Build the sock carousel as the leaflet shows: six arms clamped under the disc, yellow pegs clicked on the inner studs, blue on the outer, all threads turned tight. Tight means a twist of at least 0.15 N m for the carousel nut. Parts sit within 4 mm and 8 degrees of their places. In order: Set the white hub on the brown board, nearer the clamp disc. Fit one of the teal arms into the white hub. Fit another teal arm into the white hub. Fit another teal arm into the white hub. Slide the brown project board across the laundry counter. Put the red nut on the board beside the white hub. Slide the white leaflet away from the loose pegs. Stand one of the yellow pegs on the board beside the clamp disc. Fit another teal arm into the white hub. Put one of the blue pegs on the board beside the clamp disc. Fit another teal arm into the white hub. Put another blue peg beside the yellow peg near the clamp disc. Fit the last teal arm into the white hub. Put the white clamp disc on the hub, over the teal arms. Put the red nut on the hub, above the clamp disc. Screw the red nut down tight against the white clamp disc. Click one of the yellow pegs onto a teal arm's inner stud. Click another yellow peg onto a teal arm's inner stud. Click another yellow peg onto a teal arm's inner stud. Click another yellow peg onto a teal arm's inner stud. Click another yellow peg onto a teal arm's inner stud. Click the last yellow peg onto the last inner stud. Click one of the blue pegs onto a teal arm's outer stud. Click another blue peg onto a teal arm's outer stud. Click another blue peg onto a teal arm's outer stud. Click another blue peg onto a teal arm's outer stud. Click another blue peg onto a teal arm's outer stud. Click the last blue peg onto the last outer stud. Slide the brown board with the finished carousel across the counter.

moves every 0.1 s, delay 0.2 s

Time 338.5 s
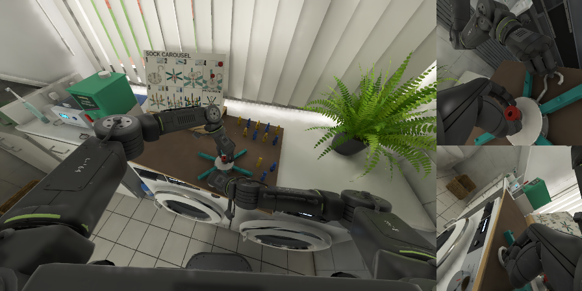C550 R496638317492593535417474550000t518537568i514541605m505537562r491534556l481533550e593599278 L507629342500600500427500569026t512481604i521444606m506441605r492464547l482465543e440565312 E502549

L499499499500499500500r500500503l500500502
L500499500500482500500r500500502l501501502
L501499501500461500500l501501503e468492496
L501498501500444500500r500500502
L500498500500436500500
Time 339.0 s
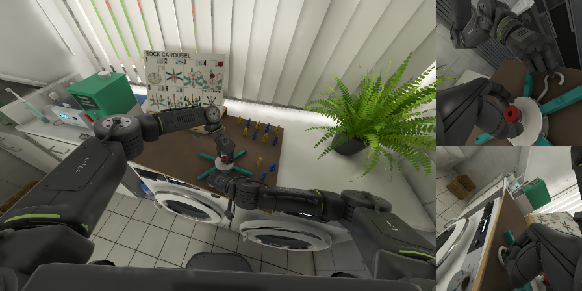C550 R496638317492593535417474550000t518537568i514541605m505537562r491534556l481533550e593599278 L507629342499600500424500565034t512484604i520437606m506438605r492466552l482467547e439565312 E502549

L500498498500441498500r500500502l500500501e471468496
Re499498503 L501498497500452497500
L501498497500461497500
L501498498500466498500
L500499497499468499500e520458502
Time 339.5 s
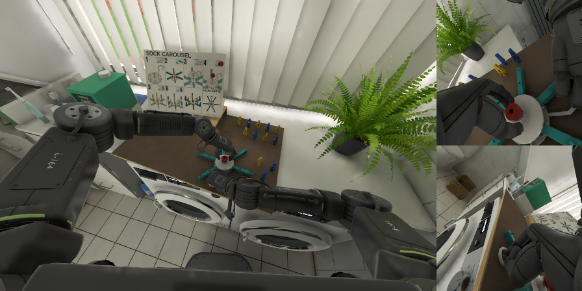C550 R497638318492593535417474550000t518537568i514540605m505537562r491534556l481533550e594599278 L507629343498600500400498493034t512484604i520437606m506438605r492466555l482468550e426554310 E502549

L500499496499469499500e505485500
L500499497499468499500e488515498
L500498499500467499500
L499498501501462499500
L499498501502452500500e500530500
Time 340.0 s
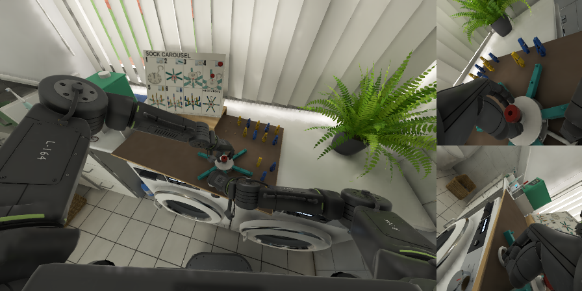C550 R496638318492593535417474550000t518537568i514541605m505537562r491534556l481533550e593598279 L507629342499600498414498449034t512484604i520437606m506438605r492466555l482468550e428543311 E502549

L500498501502442500500
L501498500502434500500e531518507
L501498499502437500500t500496500i500506500m500504500e544502509
L501499499502456500500t500495500i500507500m500505500
L500499499i500507499m500505500
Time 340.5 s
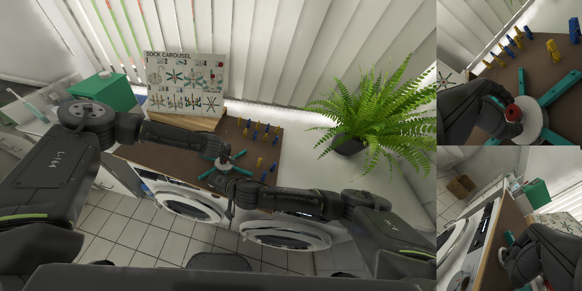C550 R496639318492593535417474550000t518537568i514540605m505537562r491534556l481533550e594599278 L507629343500600498466498406034t512484604i520437606m506438605r492466555l482468550e430556311 E502549

Lt500496500i500507499m500505500
Lt500496500i500506500m500505500
Lt500501500i500499500m500503500
Lt501494499i499502499m499503499
Lt501485496i499506498m499506497r500500498l500499498
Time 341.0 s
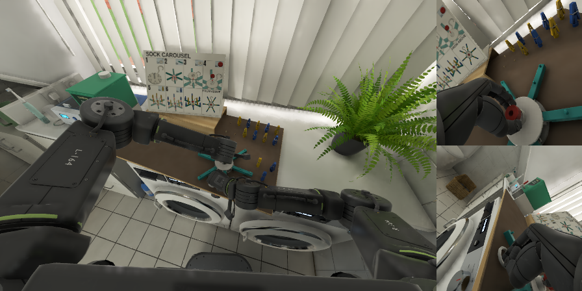C550 R496639318492593535417474550000t518537568i514540605m505537562r491534556l481533550e593598278 L507629343501600500504500400022t513480605i520446606m506444606r492466555l482468550e438555313 E502549

Lt501482495i499508497m499507496l501500498
Lt501486496i499507498m500506497r500500497l501500498
L499499499500506500500t501486496i499508498m500508497l501500498
L499499499500526500500r499500498e484490498
L499500499500547500500t501485496r499500498l500500498
L499500498500561500500t500484495m500508497r500500498l500500498e470480494
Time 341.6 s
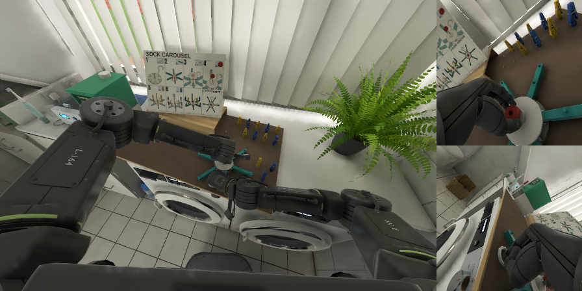C550 R496639318492593535417474550000t518537568i514540605m505537562r491534556l481533550e593598278 L507629343500600500500500400019t513478604i520446605m505445605r492466552l483467547e438554313 E502549

L498500498500563500500t500482494i499509497m500509497r500500498
L498500498500554499500t501480494i498510497m500510497r500500498l500499498
L498500499500543499500m499510496r500499498
L498500499500534499500m499511496e505479499
L499500498499531499500r500499499l500499499e517474500
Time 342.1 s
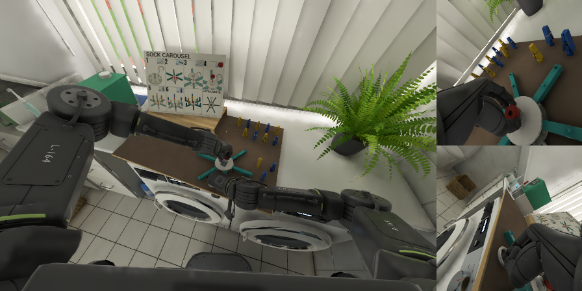C550 R496639318492593535417474550000t518537568i514540605m505537562r491534556l481533550e593599278 L508630342499600499430499428019t513477604i520447605m506445605r492466549l482466544e429547311 E502549

L498500499500528499500i499511496r500499499e516479500
L499499501501526499500e504500501
L500499501501525499500
L499500500501525499500
L498500499500525499500t500479493m500510496
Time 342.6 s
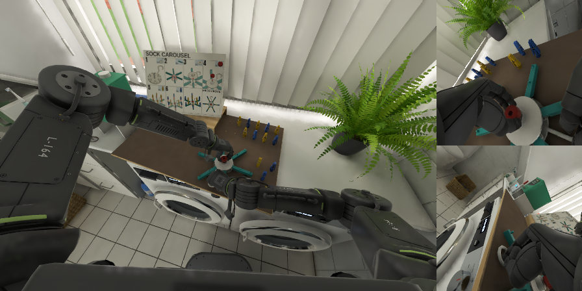C550 R496638318492593535417474550000t518537568i514540605m505537562r491534556l481533550e593598279 L507629342499600499407499463019t513477604i520447605m505445605r492464548l482465543e432538311 E502549

L498500499500525499500
R500500499 L499500499500535500500e500538499
L499500498500549500500
L499500498499561500500
L499500498499566499500e547527506
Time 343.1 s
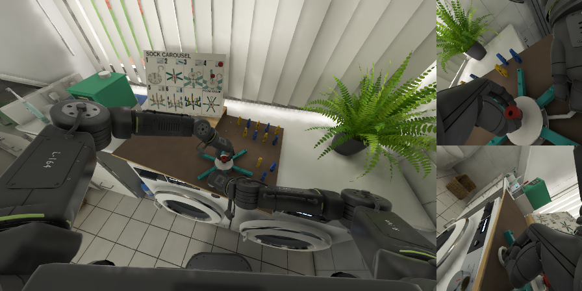C550 R496639318492593535417474550000t518537568i514541605m505537562r491534556l481533550e593598279 L507629343499600500400499503019t513477604i520447605m506445605r492464548l482465543e426554310 E502549

L500499497499553498500
L500499497499533498500
hold
hold
hold
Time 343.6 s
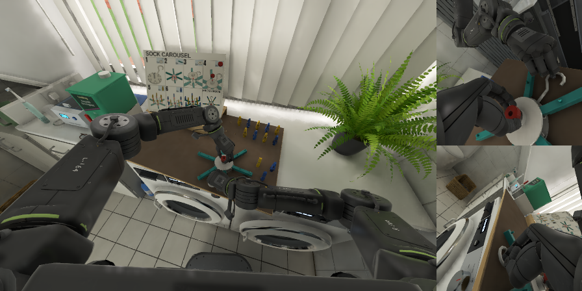C550 R496639317492593535417474550000t518537568i514541605m505537562r491534556l481533550e593598278 L507629342500600500426500567019t513477604i520447605m506445605r492464548l482465543e438564312 E502549

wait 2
Lt500486496i499506498m500507497
Lt500497500i500501500m500502500
Lt500501500i500499500m500499500
Lt500501500i500499500m500499500
L500500499t500501500i500498500m500498500
Lt500502500i500498500m500498500
Lt500506500i500493500m500494500r500500501l500500501
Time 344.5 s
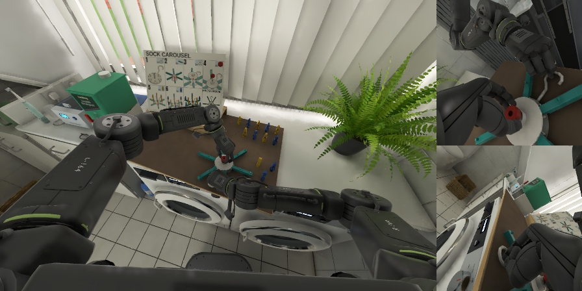C550 R496639318492593535417474550000t518537568i514541605m505537562r491534556l481533550e593598278 L507629342500600500428500569023t512480605i520445605m506443606r492464548l482465543e440564312 E502549

Lr500501504l500501504
Lt500503500i500495500r500501503
Lr500502503l500501502
L500499499500493501500t500499500r500502503l501501503
L501499500500474501500
L501499501500453501500r500500502e464488496
